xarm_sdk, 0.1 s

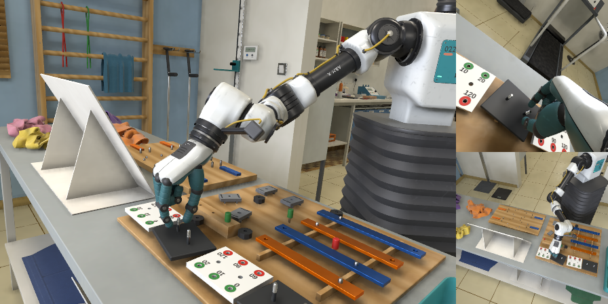R 450 -662 53, 0 0 -100, 62 -78 0, 10, tips 15 29 124, 15 65 125, 7 43 68, -10 40 61, -22 40 56. Base. Camera 995 -584 315, -97 0 -24, -1 100 7
arm.set_servo_cartesian([450.5, -662.1, 53.1, -180.0, 0.0, 38.6])
arm.set_gripper_position(86)
arm.move_thumb(15.3, 29.4, 124.4)
arm.move_index(15.4, 64.8, 125.4)
arm.move_middle(6.6, 43.5, 68.3)
arm.move_ring(-10.0, 40.2, 61.4)
arm.move_little(-21.6, 39.9, 55.6)
base.move(0.0, 0.0, 0.0)

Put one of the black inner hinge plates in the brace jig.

arm.set_servo_cartesian([450.6, -661.9, 53.2, -180.0, 0.1, 38.6])
arm.set_gripper_position(90)
arm.move_thumb(14.7, 29.0, 124.4)
arm.move_index(15.4, 64.0, 125.5)
arm.move_middle(6.5, 43.6, 70.6)
arm.move_ring(-10.0, 40.3, 64.1)
arm.move_little(-21.6, 39.7, 58.1)
base.move(0.0, -0.1, 0.0)
